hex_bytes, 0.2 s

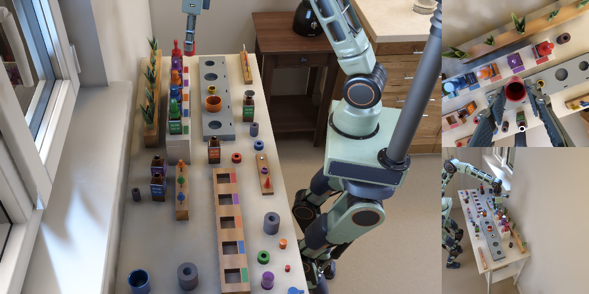R -101 770 1301, -13 99 1, 6 0 100, 38. Base. Camera 1067, 0 69 72, 100 0 0

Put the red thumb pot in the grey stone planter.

74AA058CA7ED7D6835C05800800800
